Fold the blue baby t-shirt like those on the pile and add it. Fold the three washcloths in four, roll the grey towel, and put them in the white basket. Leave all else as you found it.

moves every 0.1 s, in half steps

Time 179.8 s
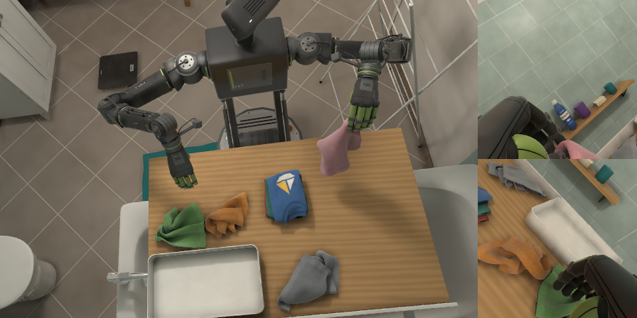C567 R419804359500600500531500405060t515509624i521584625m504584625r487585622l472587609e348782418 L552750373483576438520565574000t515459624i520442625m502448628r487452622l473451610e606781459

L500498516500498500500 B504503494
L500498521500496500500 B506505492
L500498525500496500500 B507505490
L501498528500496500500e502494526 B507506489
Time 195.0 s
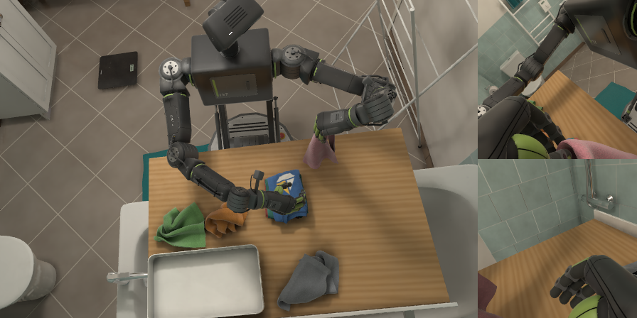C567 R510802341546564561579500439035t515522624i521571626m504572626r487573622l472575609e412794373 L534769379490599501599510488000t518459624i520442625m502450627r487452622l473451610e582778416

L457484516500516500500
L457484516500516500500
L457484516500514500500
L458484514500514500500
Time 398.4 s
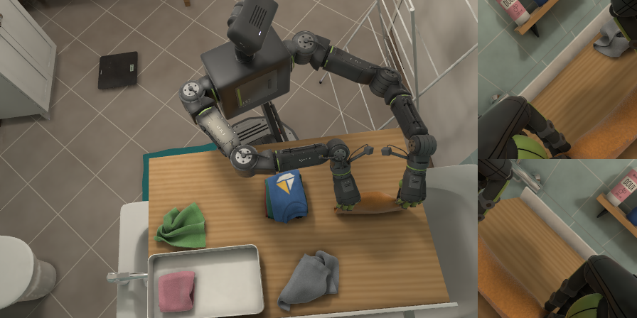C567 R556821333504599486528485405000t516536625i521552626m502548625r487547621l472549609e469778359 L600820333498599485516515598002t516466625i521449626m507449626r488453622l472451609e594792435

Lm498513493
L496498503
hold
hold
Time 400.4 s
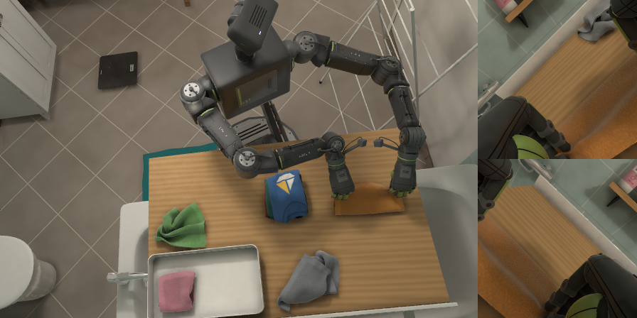C567 R555835347504599486528485405000t516536625i521552626m502548625r487547621l472549609e470785360 L598833347498599485516515598001t515465625i521449626m502451625r488453622l472451609e598798452

R496524529504500500500 L495524531504500500500
R496524529 L495524531
R495524531502500501500e509526509 L496524532503502499500
R494518524502500501500e507528508 L497516523
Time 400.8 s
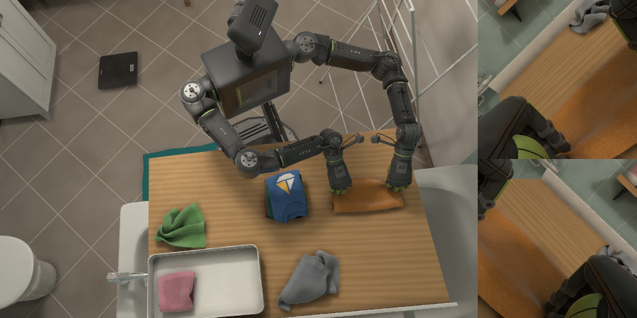C567 R554841353503599488528488405000t516536625i521552626m502548625r487547621l472549609e471790361 L598839354498599487517513598001t515465625i521449626m502451625r488453622l472451609e599799458

R496506512e500520504 L496506512
Re501508503
hold
hold
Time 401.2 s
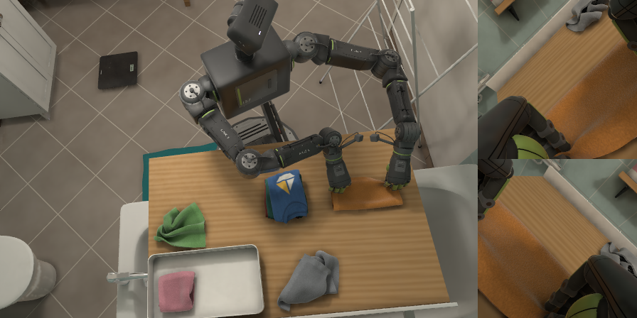C567 R554842355503599489528488405000t516536625i521552626m502548625r487547621l472549609e471792362 L598840355498599488517512598001t515465625i521449626m502451625r488453622l472451609e599800459

hold
Lt505459480i497525488
Rt503531485i498483492m502496496r500505501l499504500 Lt503469486i498516492m503506496r500496500l500496500
Rt501511495i500499498m502507500r500511501l501507500 Lt501489496i500498499m502494499r500489501l499489501
Rt499495499i499511500m501515501r500514501l500513500 Lt499503499i499494498m501488500r500485501l500484500
Rt498492500i498513500m501514501r501509500l500514500 Lt499507500i499486500m500487500r500491499
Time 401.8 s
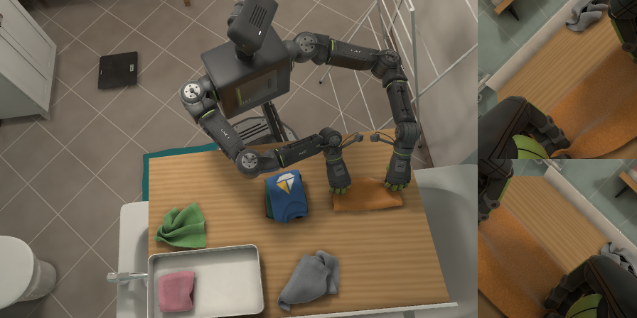C567 R554842355503599489528488405004t516537624i522556626m503556625r487556622l473557609e471792362 L598840355498599488517512598005t516464624i522443626m504444625r488443622l471441610e599800459

Rt498490501i498512499m501512501r500508499l500509500 Lt499509500i499489499m501489500r500492499
Rt499495500i499505499m501504500r500505499l500505500 Li500492500m501494500l501497500
Rt500499500i499500500 Lt500501500i500499500m500499500
Rm500498500 Li500502500
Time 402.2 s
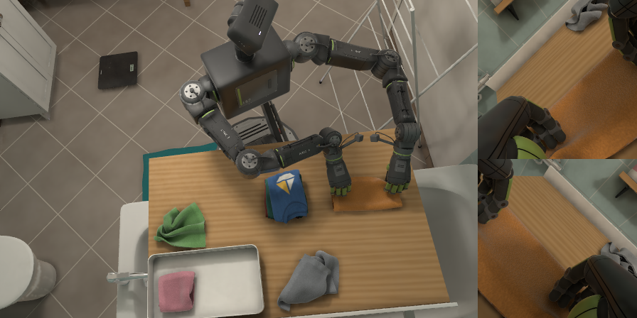C567 R554842355503599489528488405022t515528624i521566625m504566625r487564621l472566609e471792362 L598841355498599488517512598024t515472624i521433625m504434625r487436621l473434609e599800459

hold
Lm500501500
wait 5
R497498505t500505500i500494500m500494500r500495500l500494500 L498498504t500495500i500504500m500505500r500505500l500505500
R497498510 L497498505
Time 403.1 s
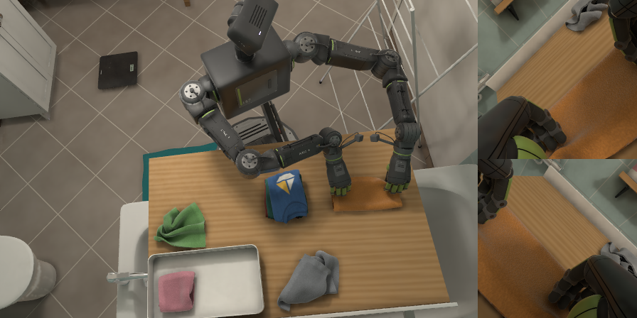C567 R554842355503599489528488405019t515530624i521563626m504563626r487564621l472565609e471792362 L598841355498599488517512598019t515470624i521436625m504437625r487436621l473435609e599800459

R498500512t500505500i500493500m500494500r500495500l500494500 L496496507t500495500i500504500m500505500l500505500
R497500510t500505500i500493500m500494500r500495500l501494500 L496496507t500495500i500505500m500505500r500505500l500506500
R496498507t500505500i500493500m500494500r500495500l500494500 Lt500495500m500505500
R496498503t500505500i500492499m500494499r500495500l500494500 Lt500495500i500505500m500506500r500505500l500506500
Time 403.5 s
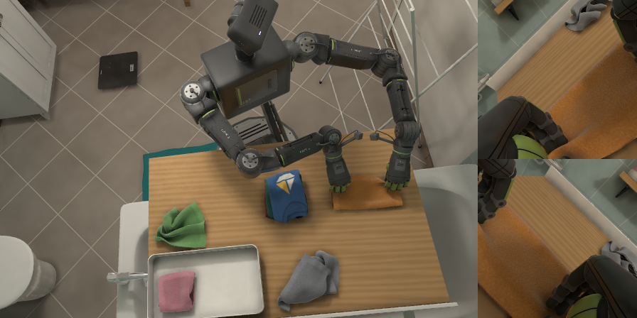C567 R554842357503599489528488405006t515535625i521556626m504556626r487558622l472558609e471793362 L598840357498599488517512598009t515466625i521441626m504441626r487442622l472441610e600799460

Rt500506500i500491498m500494499r500495500l500494500 L497498501t500494499i500506500m500507499r500505500l500506500
Rt500507499m500494499r500495500l500494500 Lt500492499i500506500m500507499r500505500l500506500
Rt500503499i500495499m500494500r500495500 Lt500496499i500508499m500508498r500505500l500506500
Rt501520493i499488496m500495497r500495500 Li500509498m500503498r500505500
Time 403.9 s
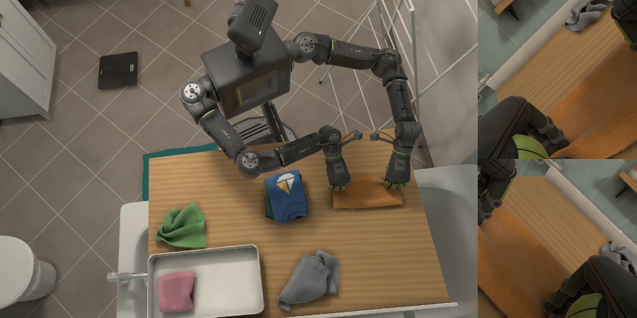C567 R554842357503599489528488405002t515535626i521552626m504551627r487551622l472550610e471793362 L598840357498599488517512598006t515466626i521445627m503445627r487449622l472449610e600799460

Rt503534485i498481492m501492495 Lt500492498i500506498m501504498r500505500
Rt506545476i497476488m501489493 Lt502476493i499511496m501507497r500503500
Lt504462484i498517492m501511495
Lt506455476i497523488m501514492
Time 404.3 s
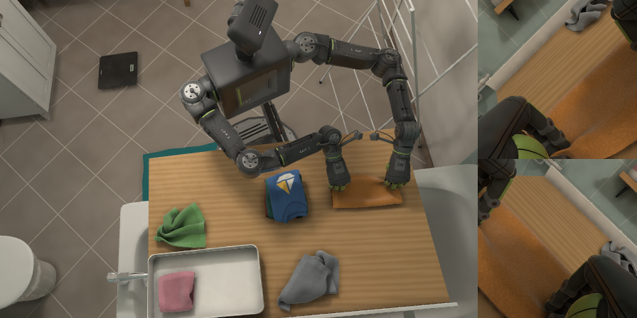C567 R554842357503599489528488405000t515536625i521552626m503550626r487547622l472549609e471793362 L598840357498599488517512598003t515464626i522446626m504446627r487452622l472451610e600799460

Lt505456476i497524488m501515492
Rt506543477i497474487
R498496499 L498496499
R497486494 L498488495i497525488
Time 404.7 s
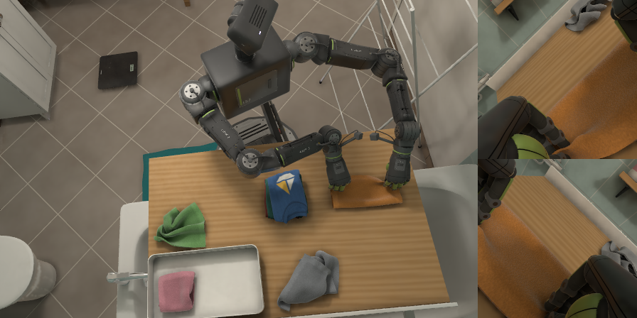C567 R554842357503599489528488405000t515537625i521552626m502550626r487547622l472549609e471793362 L598840356498599488517512598001t515463625i522446626m501448626r487453622l472452610e600799460

R498478487498500499500t506544477 L499478488
R498474483 L500472484498498499500
R500472484498500499500 L498470483t505457477
R500470484 L497472485497500501500
